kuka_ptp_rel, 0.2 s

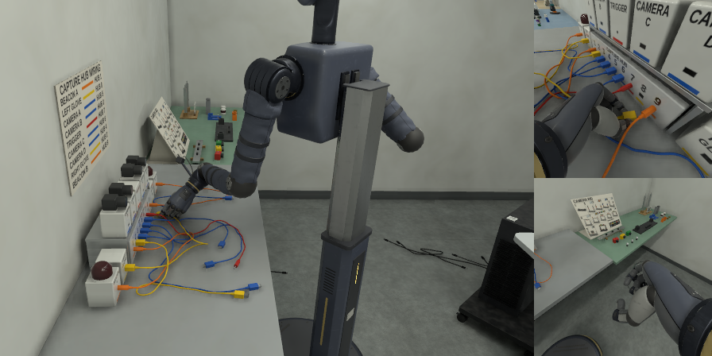R joints -46 13 52 137 71 -67 9, 264 -371 240, 19 49 -85, 93 -36 0, 17, tips 17 24 106, 17 69 108, 6 43 74, -10 40 66, -21 39 60. L joints 10 4 -24 71 -43 -91 159, 490 286 14, 55 30 -78, 48 -88 0, 1, tips 16 -33 124, 16 -58 126, 6 -40 64, -10 -38 60, -20 -38 54. Torso joints 908. Base. Camera -666 1125 776, 57 -72 -40, -77 -64 5

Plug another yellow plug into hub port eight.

R: PTP_REL {A1 -0.05, A2 -0.03, A3 0.08, A4 -0.07, A5 0.15, A6 0.03, A7 -0.15}
R: GRIP(17.3)
L: PTP_REL {A1 0.22, A2 -0.38, A3 0.52, A4 0.25, A5 -0.22, A6 -1.05, A7 0.38}
L: GRIP(0.0)
